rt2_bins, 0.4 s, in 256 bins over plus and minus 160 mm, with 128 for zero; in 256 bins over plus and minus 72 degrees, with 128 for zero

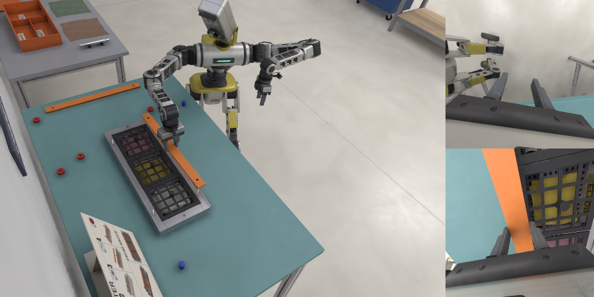R 578 -331 106, 0 0 -100, 40 -91 0, 40. L 329 164 142, 0 0 -100, 100 1 0, 50. Base. Camera 1660 -424 1267, -65 21 -73, 20 98 9

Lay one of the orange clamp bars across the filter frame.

0 140 135 117 128 127 125 209 128 128 128 128 128 128 139 128 128 128
